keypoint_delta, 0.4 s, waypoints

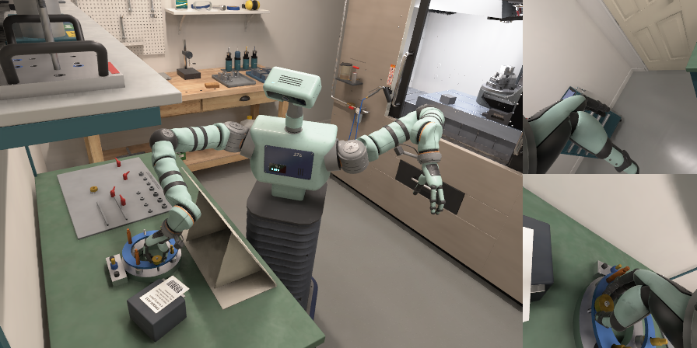R -289 806 832, 1 100 0, -100 0 7, 23, tips 12 22 104, 20 57 105, 5 57 105. L 515 578 876, 0 100 0, -19 0 98, 81, tips 13 10 103, 18 -89 104, 3 -90 105. Base. Camera 882, 2 50 87, 100 -5 0

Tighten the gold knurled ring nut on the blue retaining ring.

R499499499496501504505501497t500499500i500501500m500501500 L500500500
